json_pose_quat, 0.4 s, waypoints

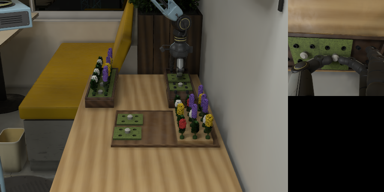R 900 -119 72, 0 2 -100, 50 87 2, 15, tips 0 -22 159, 30 98 175, 0 17 161, -30 94 176. Base. Camera -224 -1707 780, 46 80 -39, 87 -50 0
{"arm": {"position": [0.900, -0.119, 0.072], "rotation": [0.002, -0.258, -0.966, -0.010], "gripper": 0.015, "thumb": [0.000, -0.022, 0.159], "index": [0.030, 0.098, 0.175], "middle": [0.000, 0.017, 0.161], "ring": [-0.030, 0.094, 0.176]}, "base": [0.000, 0.000, 0.000]}

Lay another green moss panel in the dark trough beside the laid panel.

{"arm": {"position": [0.900, -0.120, 0.063], "gripper": 0.000, "thumb": [0.000, -0.016, 0.155], "middle": [0.000, 0.007, 0.156]}}
